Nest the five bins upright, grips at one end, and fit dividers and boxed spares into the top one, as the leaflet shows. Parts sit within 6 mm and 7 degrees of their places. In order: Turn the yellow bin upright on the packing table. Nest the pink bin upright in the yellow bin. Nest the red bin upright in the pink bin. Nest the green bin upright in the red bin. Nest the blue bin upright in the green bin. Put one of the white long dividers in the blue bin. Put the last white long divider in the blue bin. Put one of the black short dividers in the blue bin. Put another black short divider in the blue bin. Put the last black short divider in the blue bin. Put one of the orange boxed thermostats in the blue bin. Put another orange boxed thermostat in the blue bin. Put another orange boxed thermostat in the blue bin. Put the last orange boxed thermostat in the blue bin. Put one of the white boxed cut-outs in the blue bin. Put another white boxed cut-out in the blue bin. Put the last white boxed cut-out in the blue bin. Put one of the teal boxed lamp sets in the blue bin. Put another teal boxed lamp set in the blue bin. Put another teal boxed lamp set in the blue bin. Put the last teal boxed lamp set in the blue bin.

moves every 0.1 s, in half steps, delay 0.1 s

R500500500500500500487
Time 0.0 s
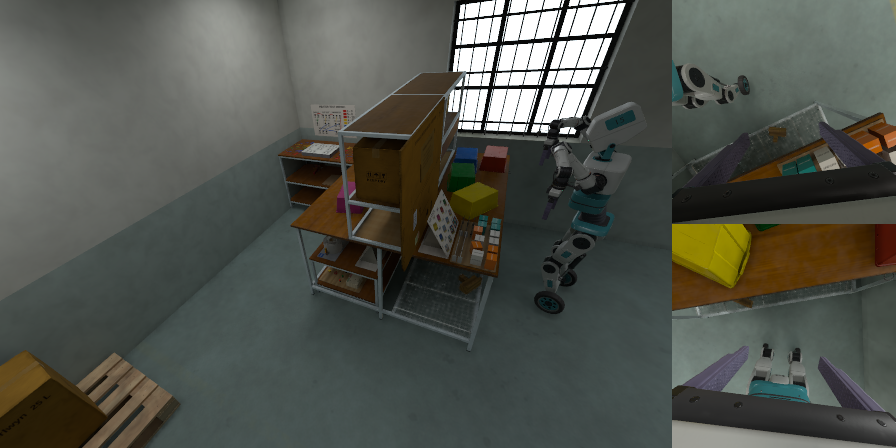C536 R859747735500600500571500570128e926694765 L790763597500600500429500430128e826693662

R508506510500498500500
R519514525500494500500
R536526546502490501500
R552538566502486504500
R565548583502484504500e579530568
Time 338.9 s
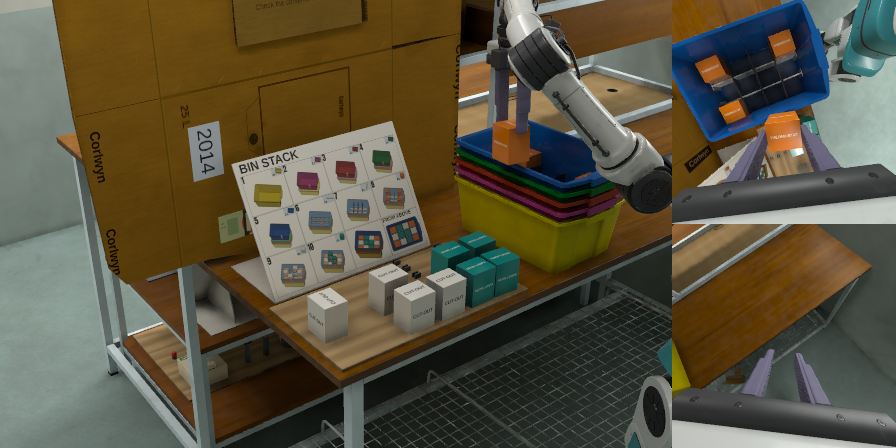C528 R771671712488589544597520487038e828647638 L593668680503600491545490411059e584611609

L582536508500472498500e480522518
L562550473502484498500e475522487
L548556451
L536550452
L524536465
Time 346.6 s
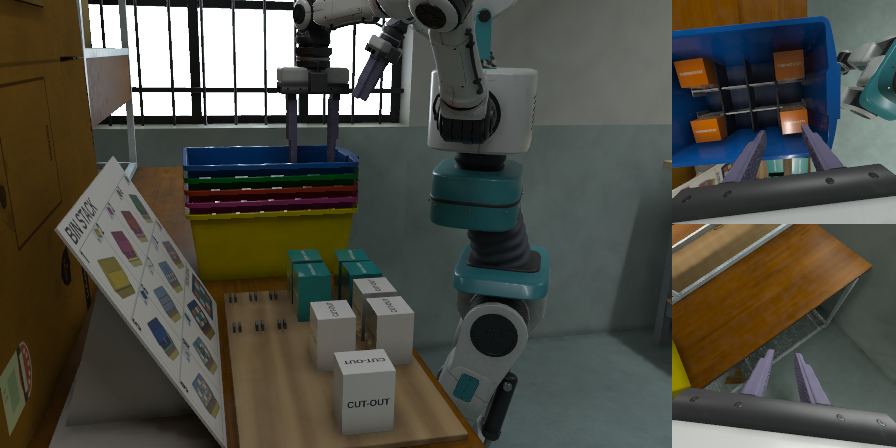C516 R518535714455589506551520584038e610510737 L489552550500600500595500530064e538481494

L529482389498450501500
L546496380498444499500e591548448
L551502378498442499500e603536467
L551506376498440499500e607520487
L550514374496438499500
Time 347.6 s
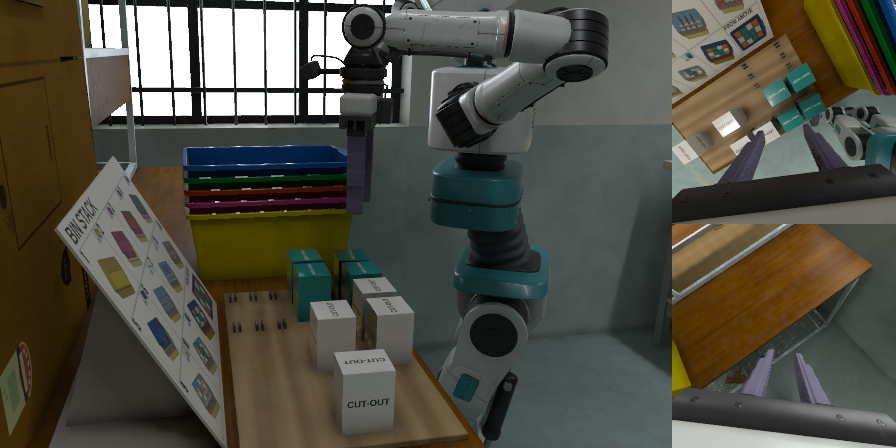C516 R519535714455589506551520584038e610510737 L510564488500600501514499599070e584499482

L521578446496458499500e517516501
L518560457498468499500
L512542471498476501500
L507526483498486501500
L504510493498494501500
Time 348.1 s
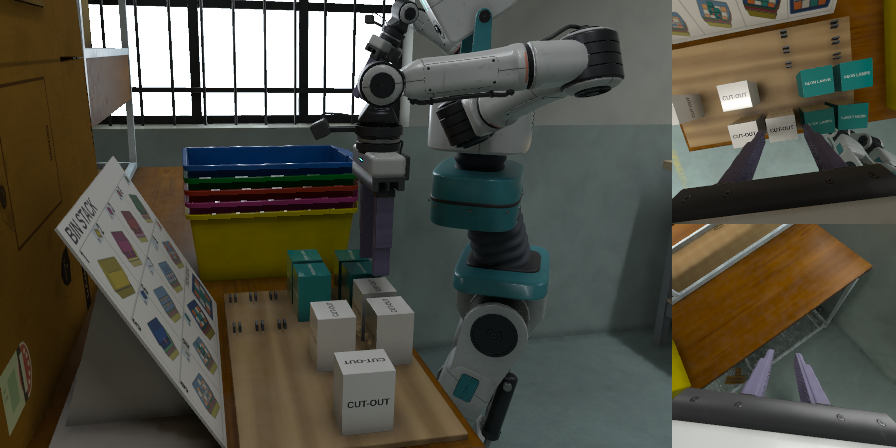C516 R519535714455589506551520584038e610510737 L515581476500600500482500598070e589504482

hold
L500500500
hold
L500506500
L500522500
L500534500
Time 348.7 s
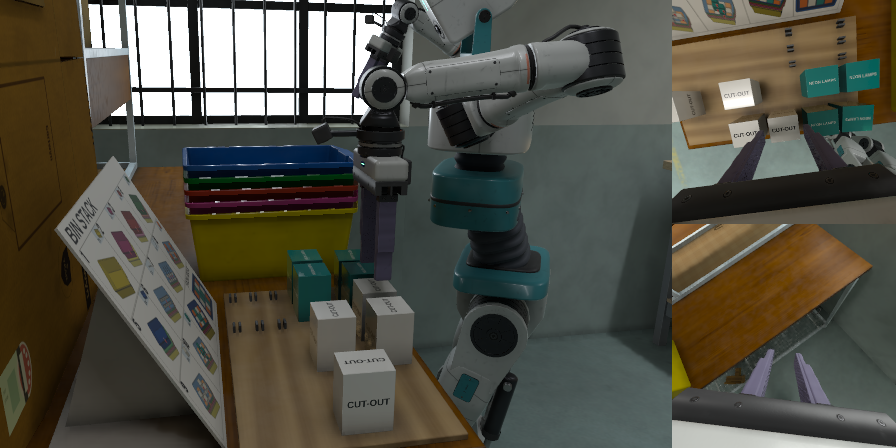C516 R519535714455589506551520584038e610510737 L515582476500600499480501598070e589504482

L500536500502500499500
L500528500
L500514500
L500504500498500501494
hold
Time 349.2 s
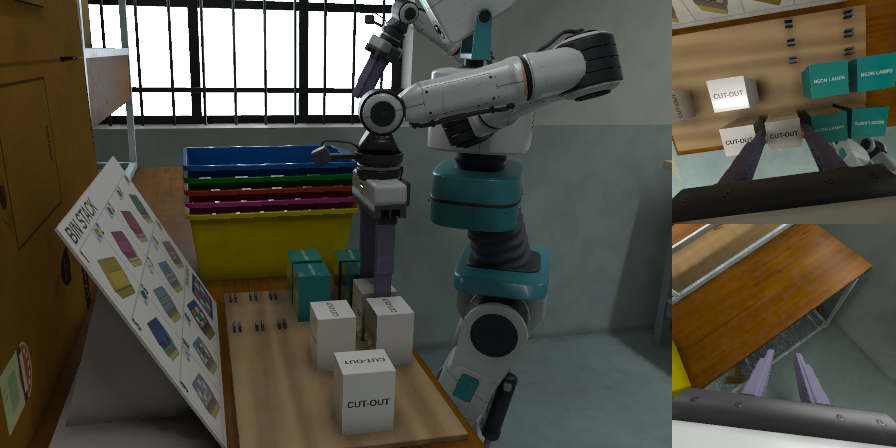C516 R519535714455589506551520584038e610510737 L515590476500600500480500598070e588506481

hold
hold
L500500500500500500494
L500500500500500500494
L500500500500500500494
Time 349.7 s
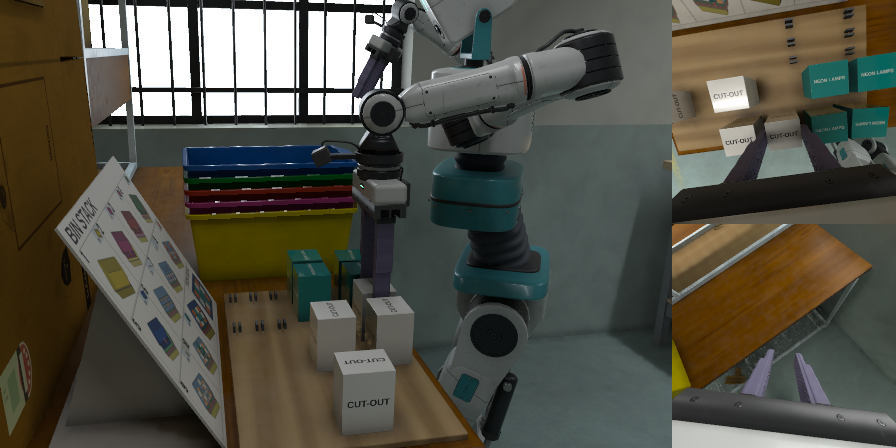C516 R519535714455589506551520584038e610510737 L515590476500600500480500598061e588506481

hold
L500492500500500500494
L500474500
L500450500
L500424500e508492506
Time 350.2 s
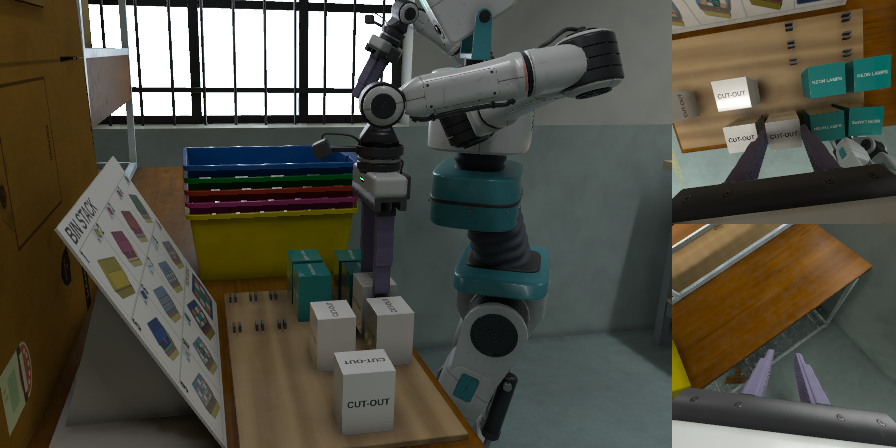C516 R519535714455589506551520584038e610510737 L515586475500600499480501598059e589505481

L498408507502504499500
L488404524502514499500
L476408547501528498500
L463414574503544497500
L454418591505554496500
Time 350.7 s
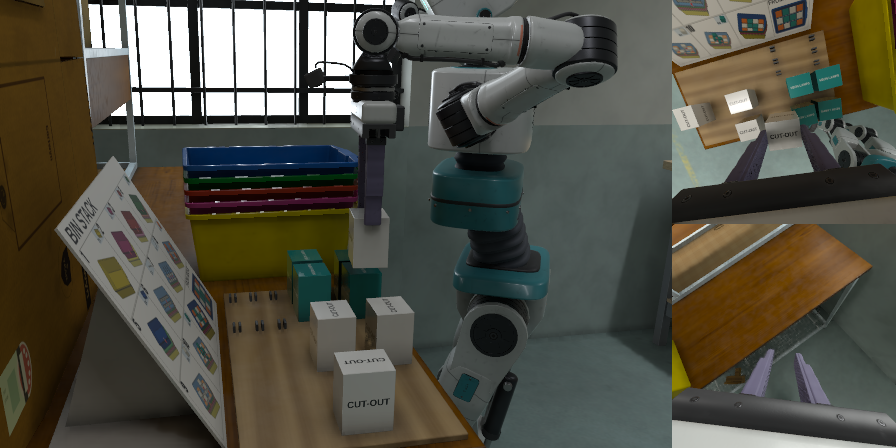C516 R519535714455589506551520584038e610510737 L512561483501600500496500600059e587501482

L452418598505558496500
L453418600505560496500e416460504
L453420600505560496500e423430529
L448428605506556498500e419434537
L444446613506552498500e411448539
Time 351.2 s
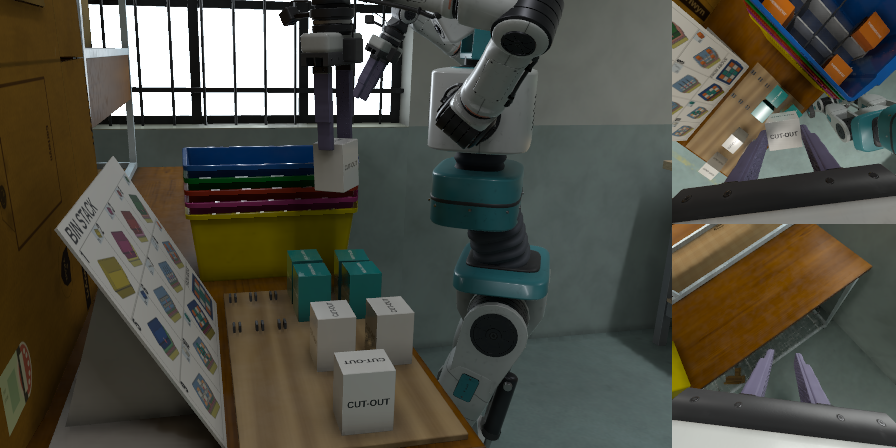C516 R519535714455589506551520584038e609510737 L499538510505600501549496587059e566490483

L441468616508548498500e409452546
L438486621506542498500e409460552
L437498625506538500500
L437502625506538500500
L437502623506536500500e405484572
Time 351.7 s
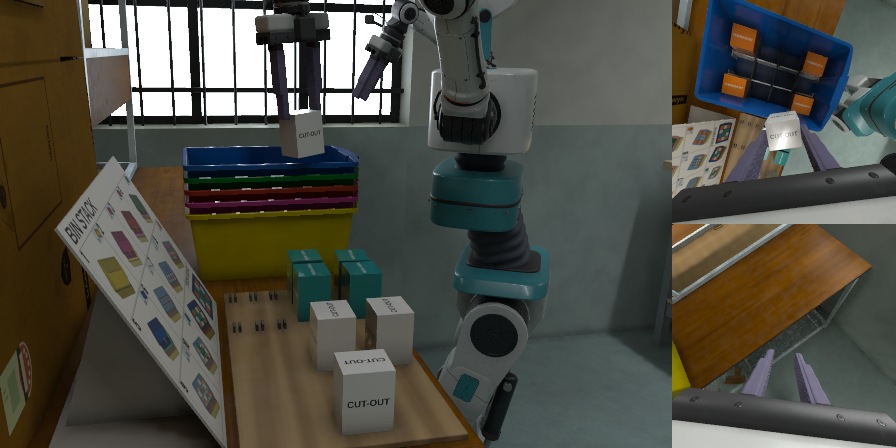C516 R519535714455589506551520584038e609510737 L482531543509600502581492559059e541476498

L437502623504536501500e395508569
L440506620504536501500e396522571
L448512612504534499500e411524572
L464528590504526499500e434526557
L493556554504514501500e460530514
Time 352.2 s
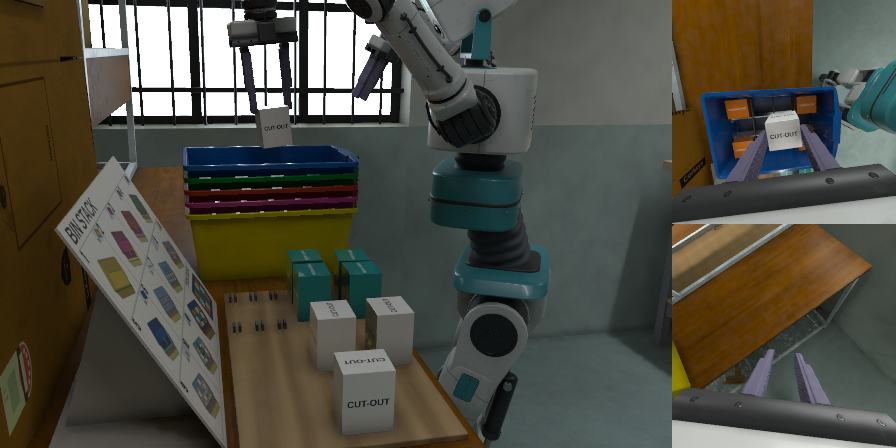C516 R519535714455589506551520584038e610510737 L467533575511599501595489529059e514477520

L513568523e477534480
L517556507e488526474
L511538503502500499500
hold
L502504499
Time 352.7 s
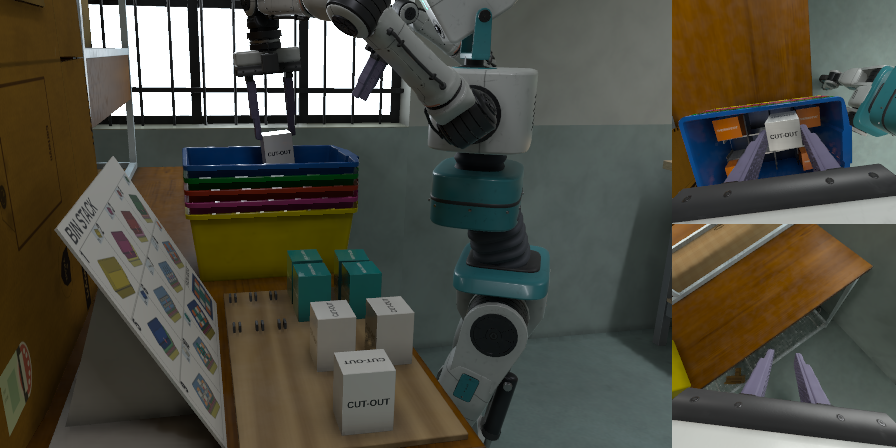C516 R519535714455589506551520584038e610510737 L469547580510599502596489524059e508484519

hold
hold
L498506501
L497514503
L499526502
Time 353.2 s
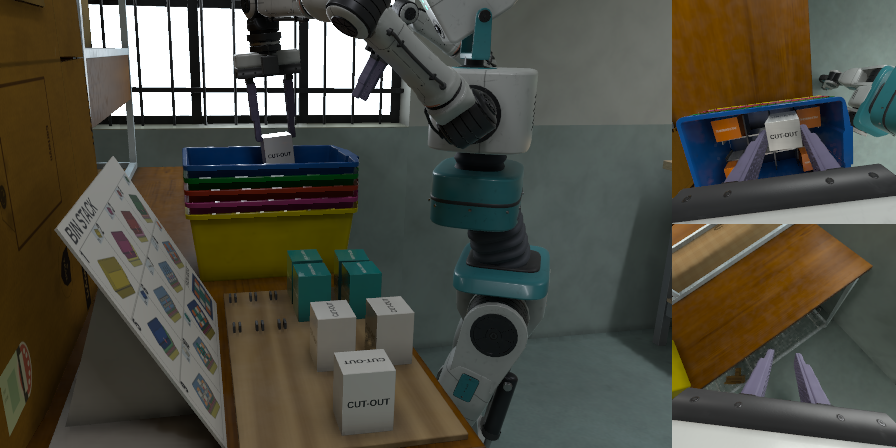C516 R519535714455589506551520584038e610510737 L469548580511599502596489524059e508484519

L503534503
L502530501
L500522500
L498516499
L496512499
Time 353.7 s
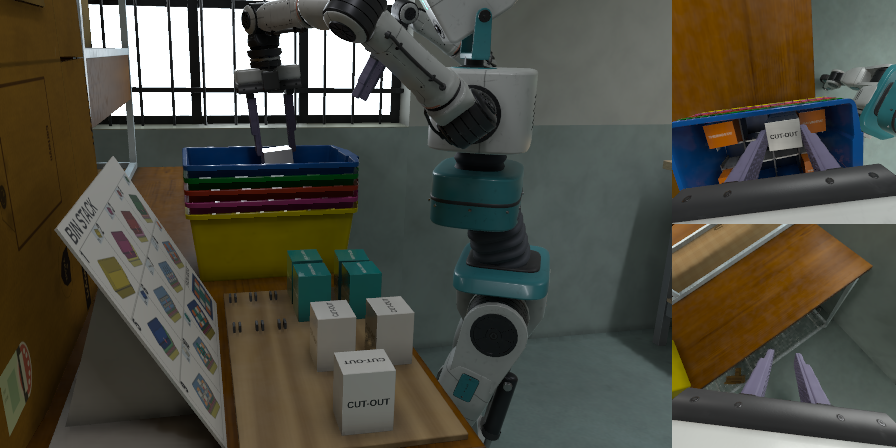C516 R519535714455589506551520584038e610510737 L470555581511599502596489525059e507486518

L496510499501500502500
L498512499499500504500
L504520501498500507500
L509526502497500511500
L511528501497500511500
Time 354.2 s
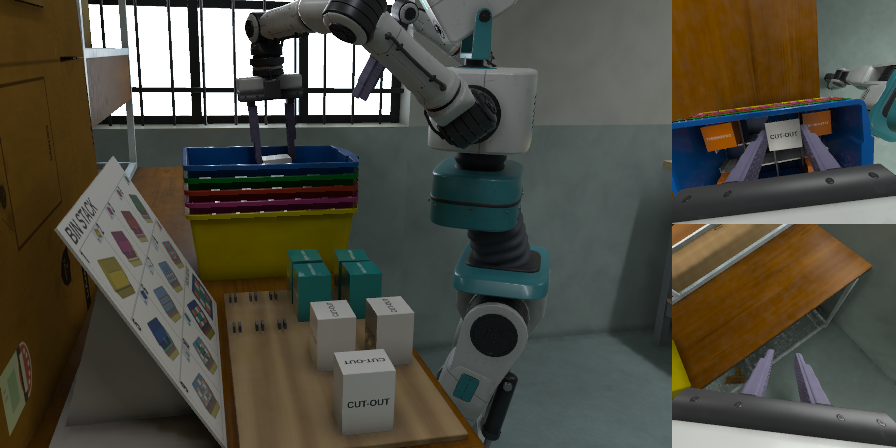C516 R519535714455589506551520584038e610510737 L469560581506600501597493525059e507486517

L510526499498500509500
L506524498500500506500e499508490
L504520499
L502512499
hold
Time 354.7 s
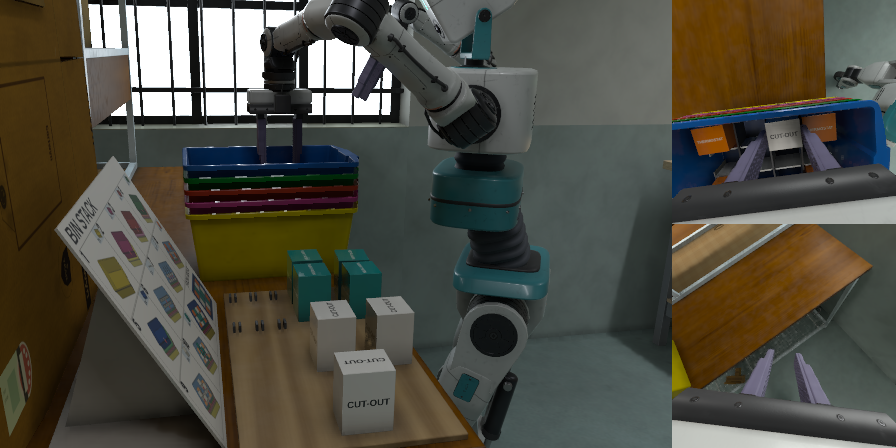C516 R519535714455589506551520584038e610510737 L471566580500600500597500524059e507487515

hold
hold
L500500500500500500510
L500500500500500500505
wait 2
L500490500
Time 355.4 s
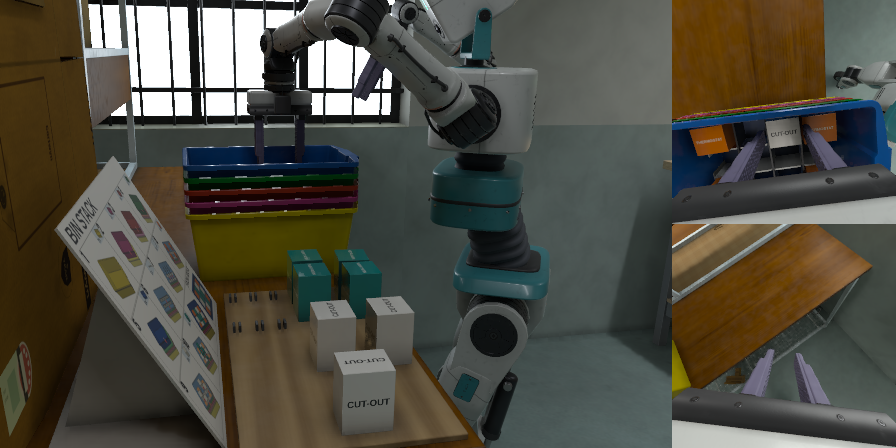C516 R519535714455589506551520584038e610510737 L471567580500600500597500525066e507487515

L500470500
L493444496500500500506
L482418489500498500500
L487426458500488500500
L508456408498472501500e541512434
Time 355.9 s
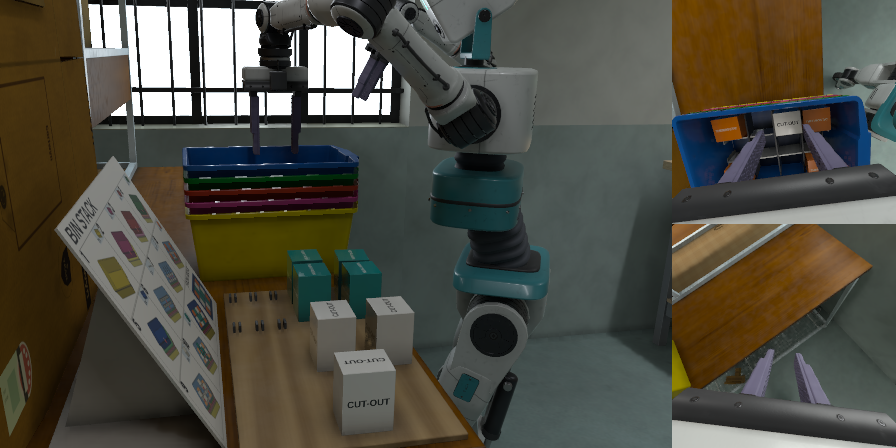C516 R519535714455589506551520584038e610510737 L469552578500600500596500526070e510484515

L526484371500460500500e554538400
L534496361500458500500e560554394
L535500360498456499500e561570403
L535502360498456499500
L530502383498462499500
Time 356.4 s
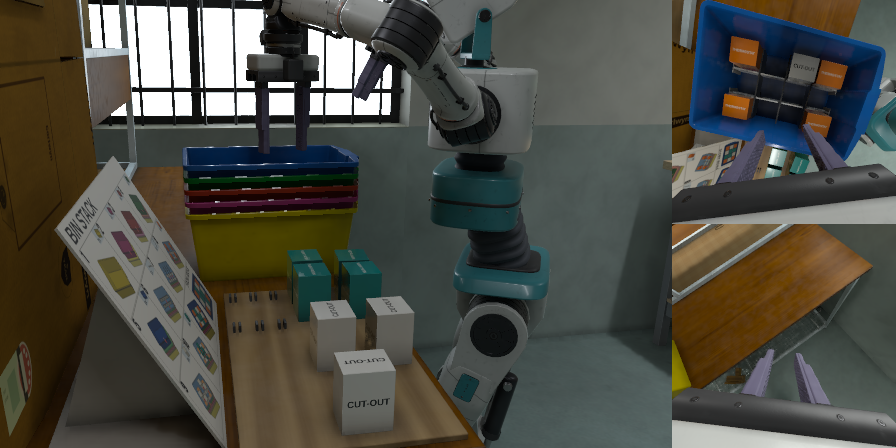C516 R519535714455589506551520584038e610510737 L476548542499600501580500560070e525496490

L520504421498476499500
L514502448495484497500
L512500455495484497500
L511500453498484499500e519522486
L511502453498486501500e530506487
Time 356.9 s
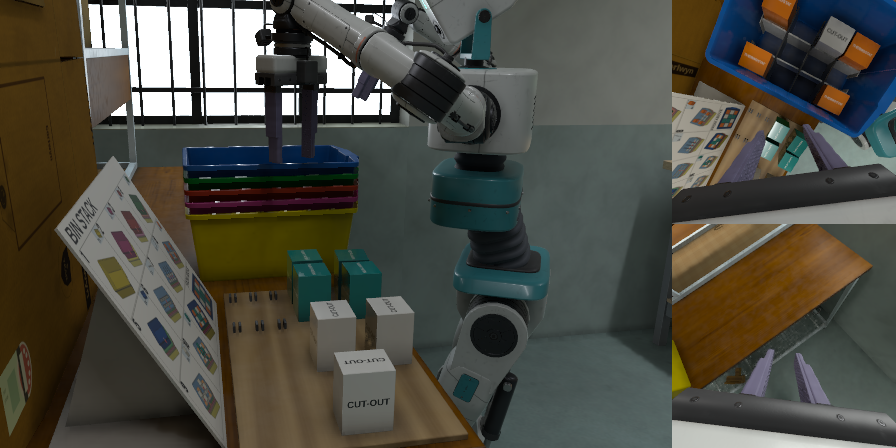C516 R519535714455589506551520584038e610510737 L481549523500600500565500576070e532514479

L511500453498486501500e538498487
L512500450498484499500e540494488
L515500445498484499500e545484491
L516502441500482500500e558470493
L516502441500482500500e564460498
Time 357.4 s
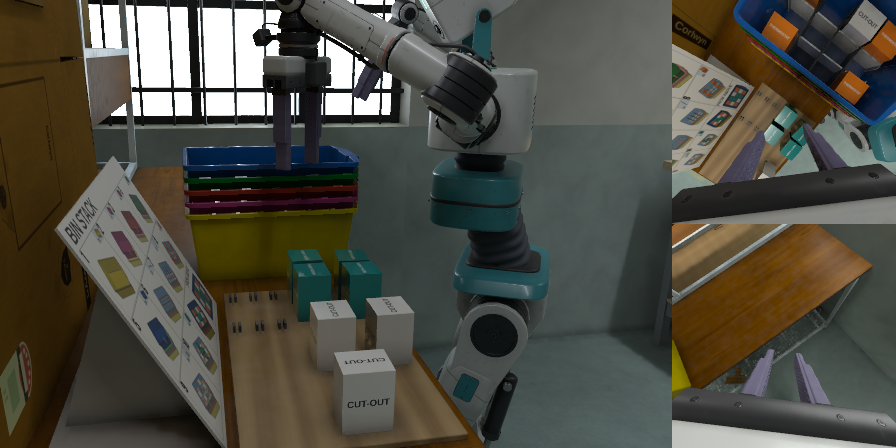C516 R519535714455589506551520584038e610510737 L485549509500600500553500585070e542514476

L519510430498476499500e575444507
L524526399498466499500e591430517
L530544378500458500500e586456514
L532564378501454502500e562490506
L526580386498456501500
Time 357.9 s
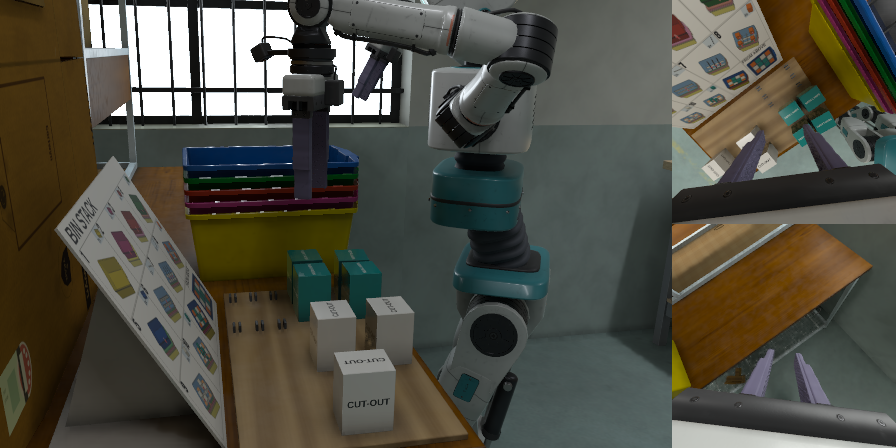C516 R519535714455589506551520584038e610510737 L492556483500600501524499597070e564501478

L525588394498458501500
L522584406498460501500
L520570419498466499500
L513554438498476499500
L507538460498484501500
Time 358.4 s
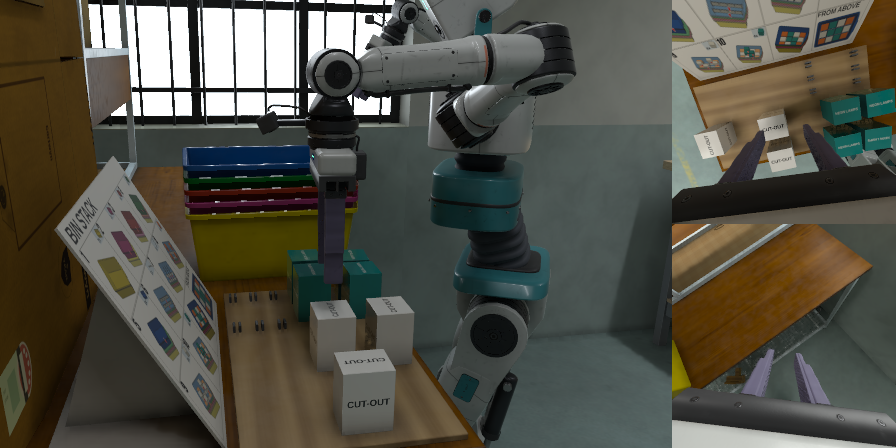C516 R519535714455589506551520584038e610510737 L498578456500600501486499599070e570504477

L504522478498490501500
L502508491
L499502498
L500500500498500501500
L500500500
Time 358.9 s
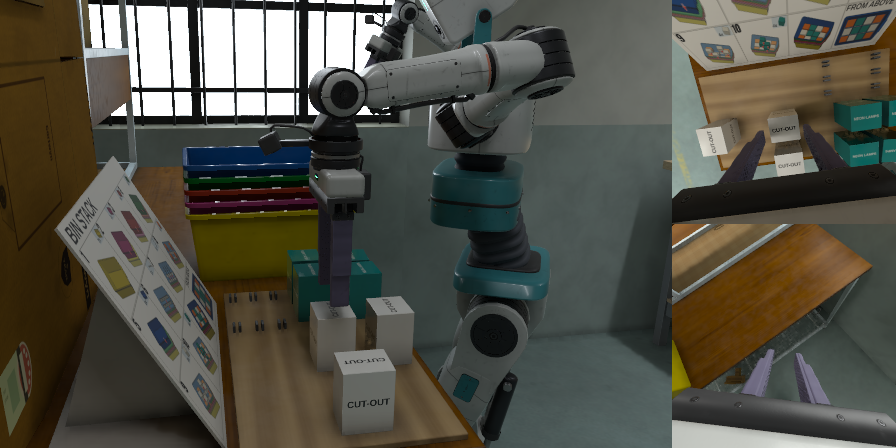C516 R519535714455589506551520584038e610510737 L499582452500600500480500598070e569505476

hold
L500508500
L501524502
L501536502
L500538500
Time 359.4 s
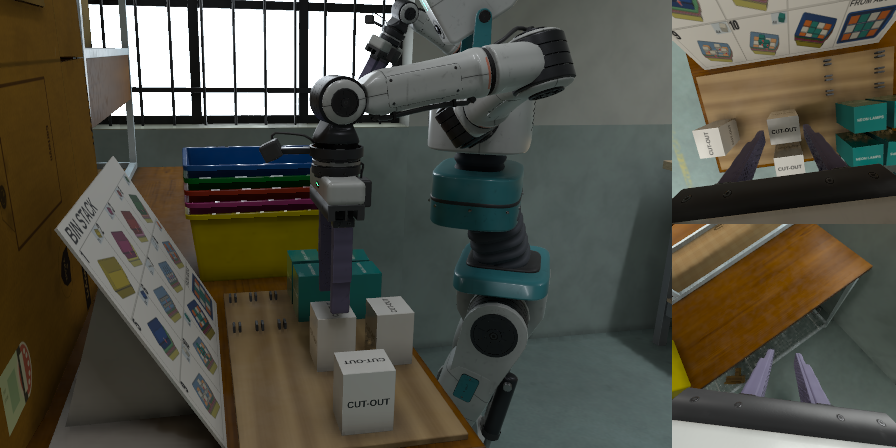C516 R519535714455589506551520584038e609510737 L499586452500600500480500598070e569505476

L499530498
L500514500
L500502500500500500494
hold
hold
hold
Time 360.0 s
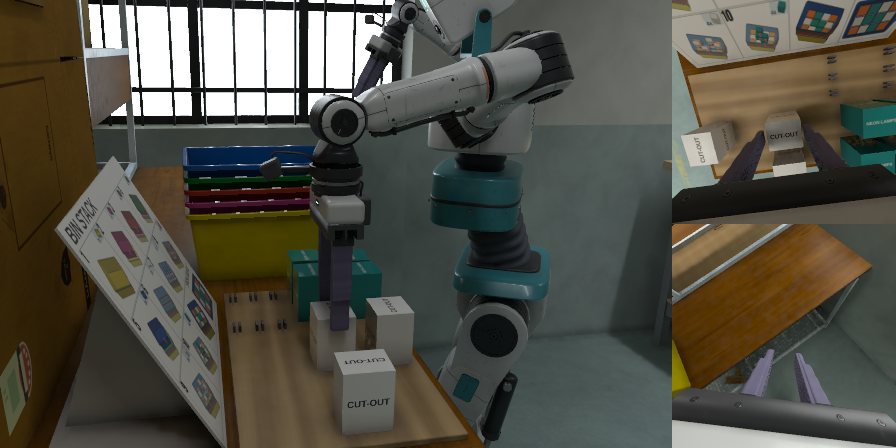C516 R519535714455589506551520584038e609510737 L499591452500600500480500598070e569506476

hold
L500500500500500500494
hold
L500500500500500500494
hold
L500500500500500500494
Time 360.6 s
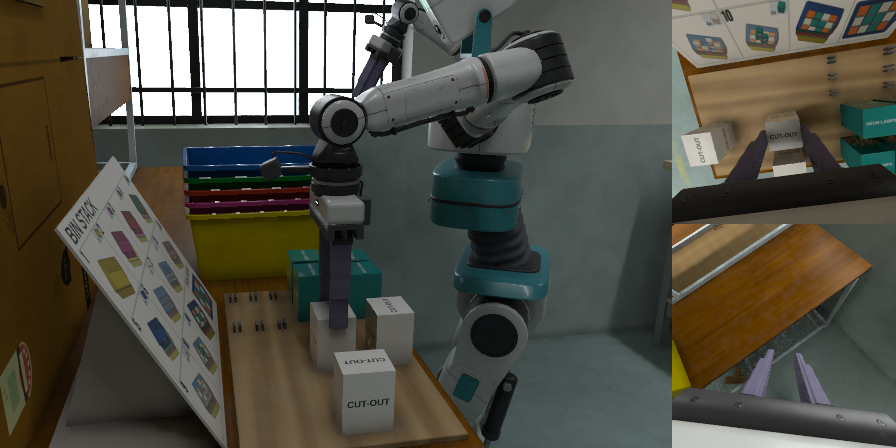C516 R519535714455589506551520584038e609510737 L499591452500600500480500598059e569506476

L500490500
L500470500
L500444500e507494502
L500416500
L497404511500506500500
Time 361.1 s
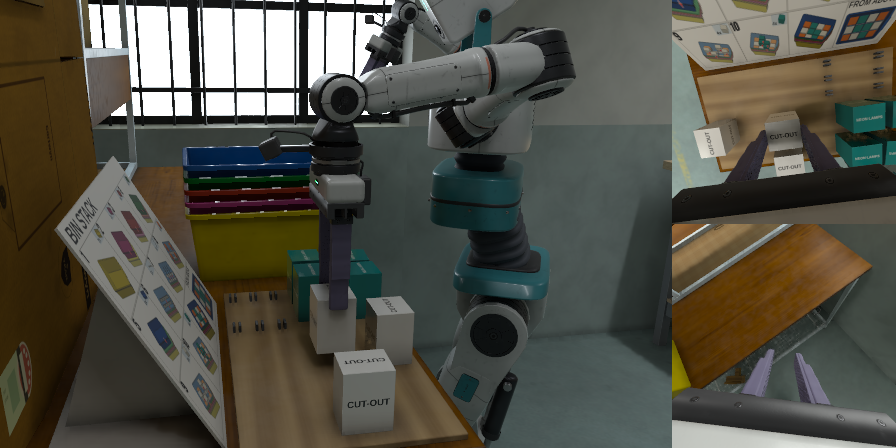C516 R519535714455589506551520584038e610510737 L499581452500600500480500598059e570505476

L487408539500518500500
L475416570500534500500
L466424596498548501500
L460430610497556503500
L459432614497558503500
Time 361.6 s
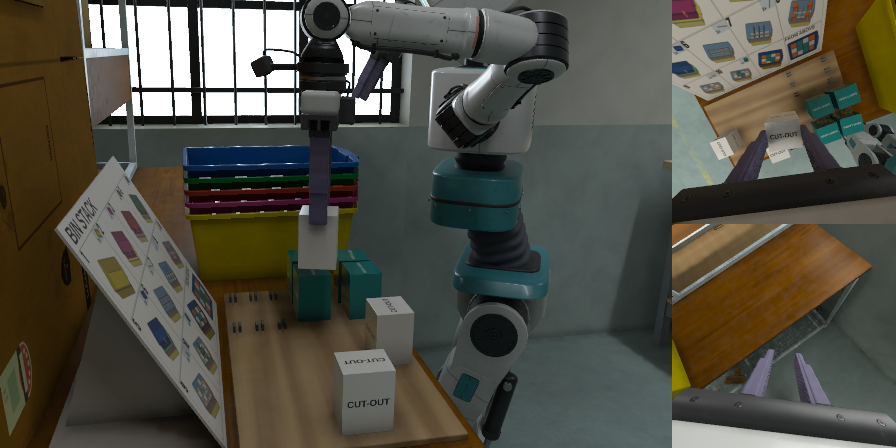C516 R519535714455589506551520584038e610510737 L493557469498600497510503599059e569500478

L458432617499558502500e455476509
L456432618499560502500e447466518
L458432619499560502500e449448532
L457436621501556502500e448440543
L454448624501552502500e441446547
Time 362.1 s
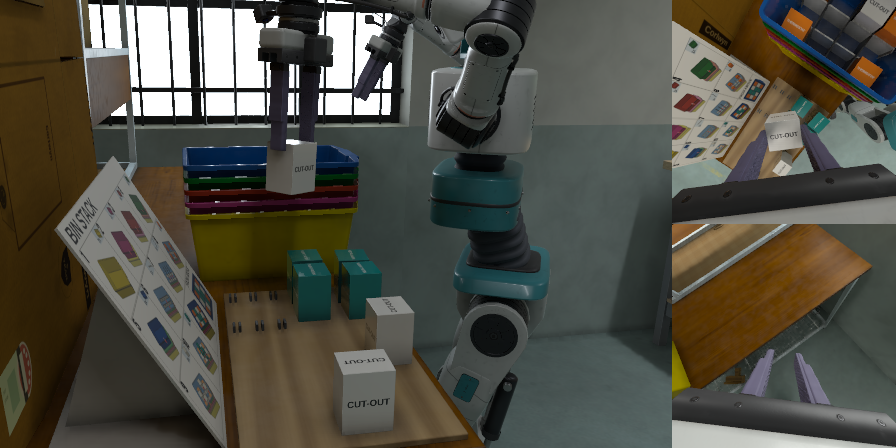C516 R519535714455589506551520584038e609510737 L482538501495600495562507578059e557491483

L451470629501548502500
L450486634501542504500e433464549
L449496636501540504500e432466558
L450500634501538504500e427474563
L450500632501536504500e420490559
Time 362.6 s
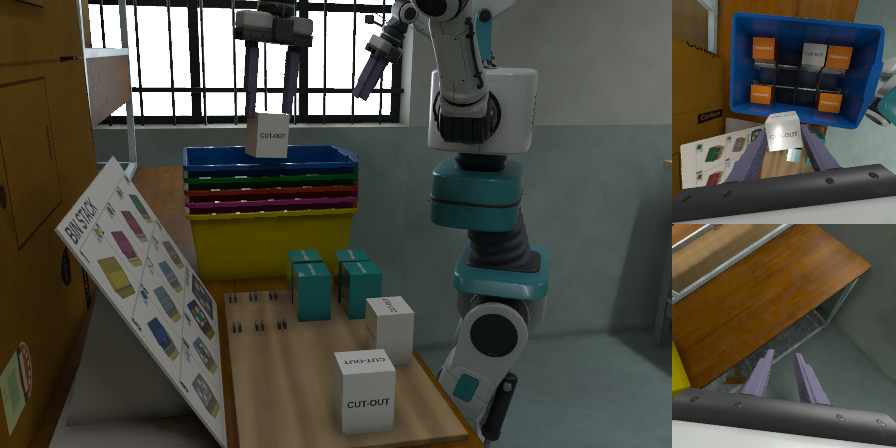C516 R519535714455589506551520584038e609510737 L469532538492600496589509544059e538477499

L448510612501530504500e417508552
L438530571502520501500e424524537
L428546532502512501500e433534522
L426556503e448532515
L434554490e462526511
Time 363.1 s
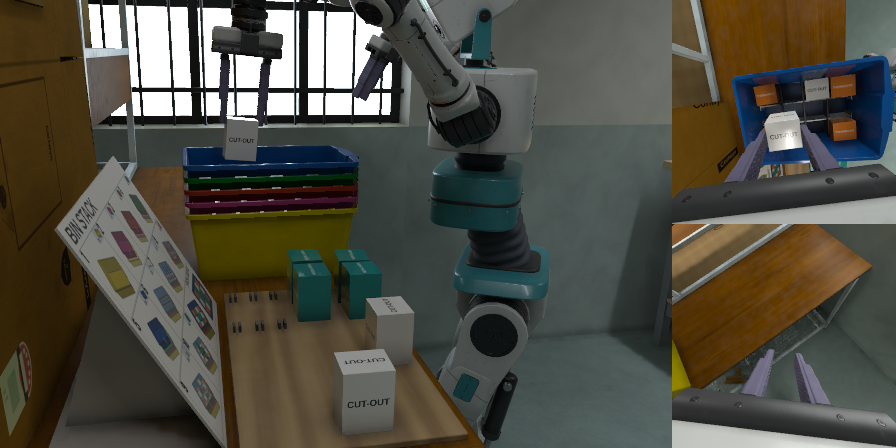C516 R519535714455589506551520584038e610510737 L452539559491600497597509524059e517480512

L448540488
L466524491
L486510496
L498502499
hold
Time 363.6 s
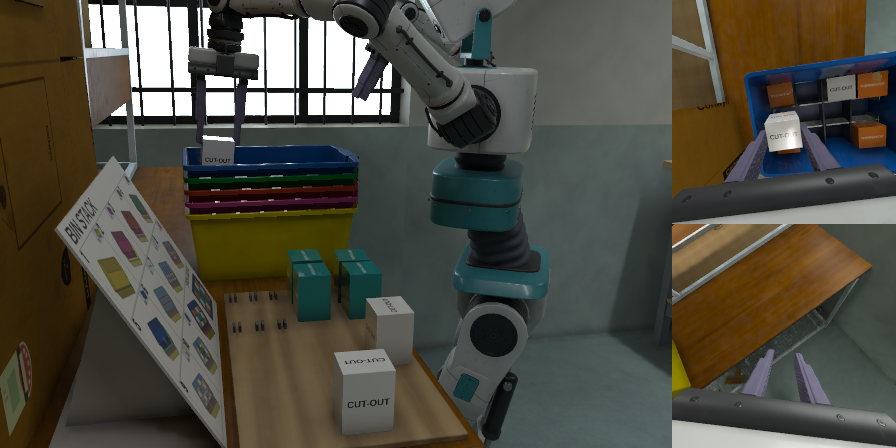C516 R519535714455589506551520584038e610510737 L443547557490599498596510524059e510484515

hold
L501508502
L502516501
L500526500
L498534499
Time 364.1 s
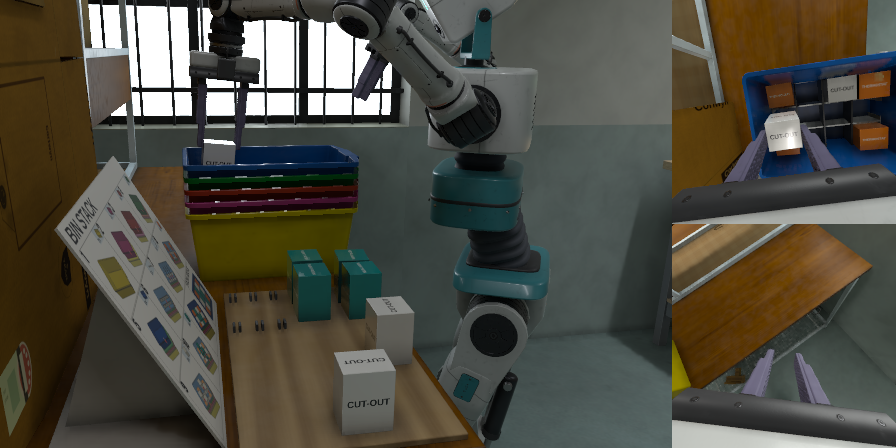C516 R519535714455589506551520584038e610510737 L443549557490599498596510525059e510484514

L496532499
L498522501
L502514501
L506512500
L506512500
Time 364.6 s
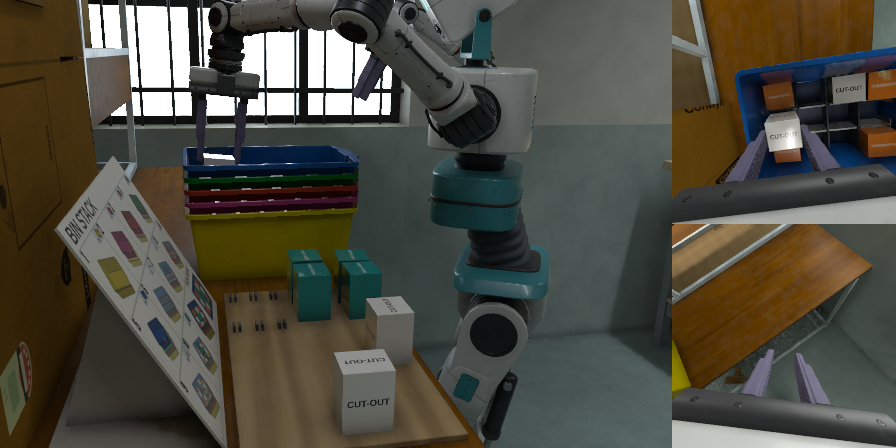C516 R519535714455589506551520584038e610510737 L443556557490599498596510525059e509486513

L502512501499500498500
L496520499502500493500
L491528498503500489500
L491536498503500489500
L492542500502500491500
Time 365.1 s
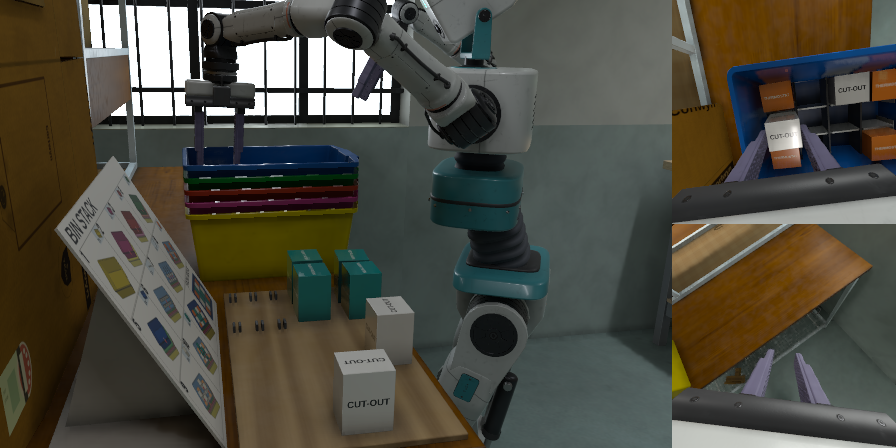C516 R519535714455589506551520584038e610510737 L442562557496600499597504525059e507489514

L497536503501500496500
L501524502
L501510502500500500500
L500502500
L500500500
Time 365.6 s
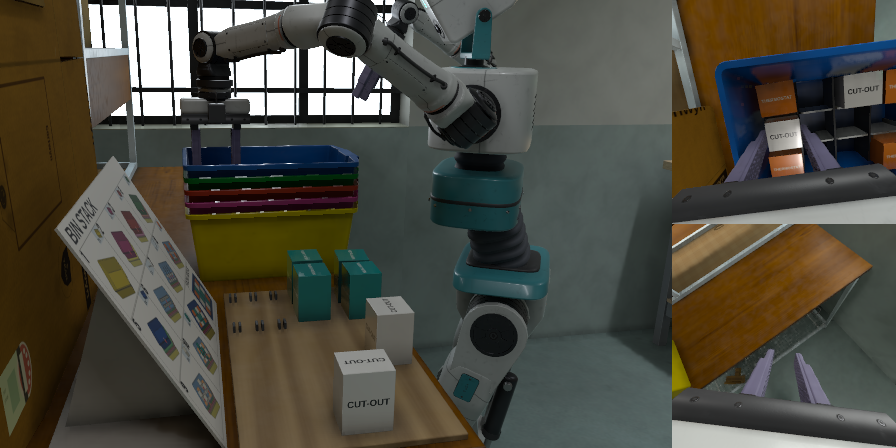C516 R519535714455589506551520584038e610510737 L442569558500600500597500525059e504492516

hold
L500500500500500500510
L500500500500500500505
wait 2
L500496500
L500480500
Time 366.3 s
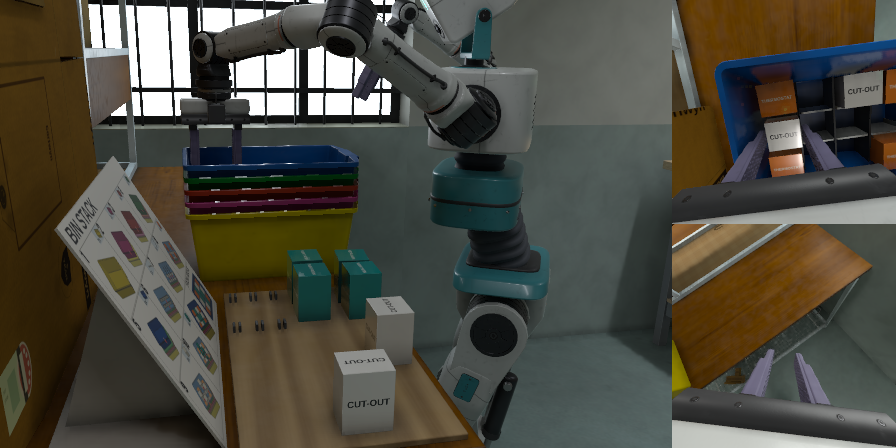C516 R519535714455589506551520584038e610510737 L442569558500600500597500525064e504492516

L504458501
L525436505
L545422503500500500504
L564428477e547484455
L579446443
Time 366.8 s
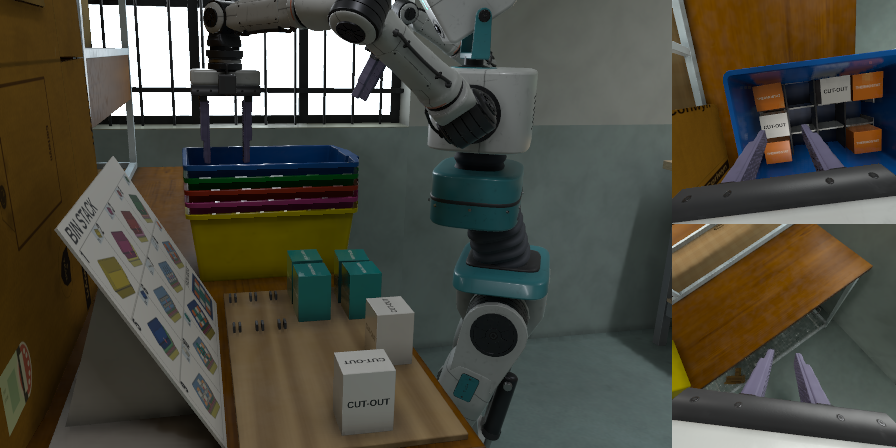C516 R519535714455589506551520584038e610510737 L449554558499600500597501525064e509486514

L581472409
L579492389499502498500
L577502381
L574504386499502496500
L556504416e533588442
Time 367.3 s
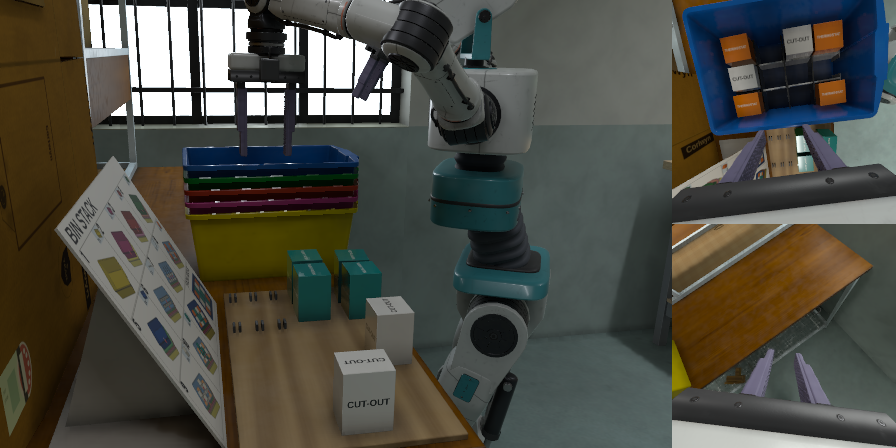C516 R519535714455589506551520584038e610510737 L471548530498600501597502524068e528496488

L535502448
L525502459
L526502461e517528487
L526502461e533508486
L526500461e538494489
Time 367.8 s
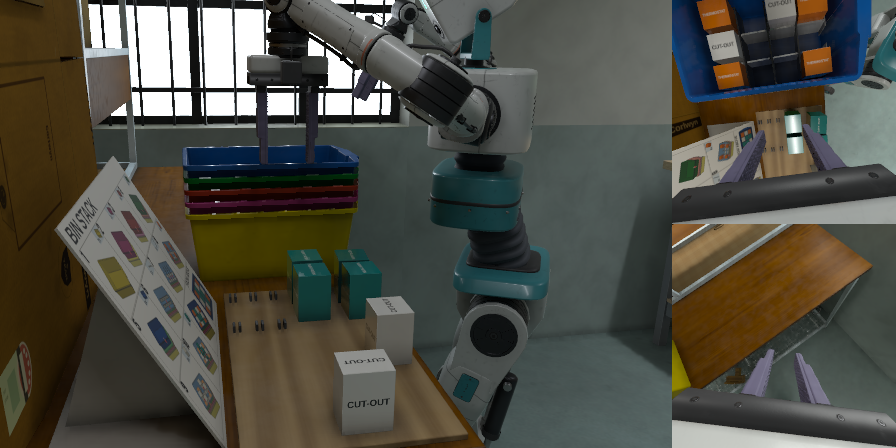C516 R519535714455589506551520584038e610510737 L480549516499600500597501523068e535515478

L527500458e547490488
L532502453499502498500e559482489
L533502450e571468493
L533502450e575458500
L536504445e579454508
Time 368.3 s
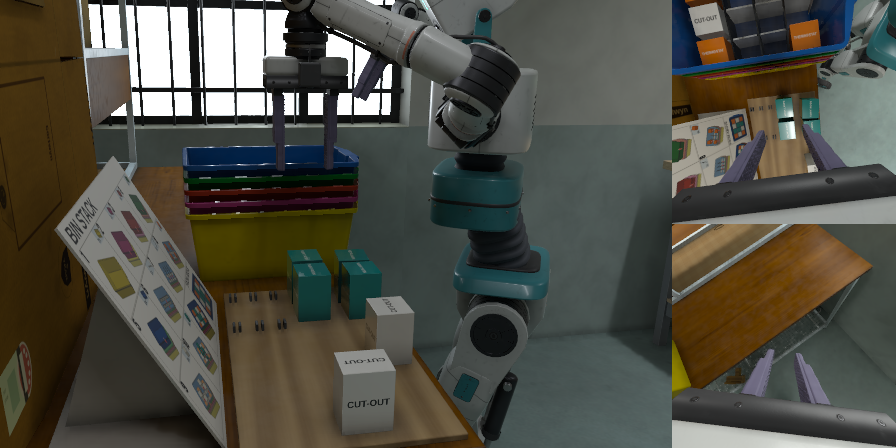C516 R519535714455589506551520584038e610510737 L488549504500600501597500522068e550511475

L550516422e601446518
L564532400e610468517
L569552394498502501500e595502511
L566572399
L560584407e564534504
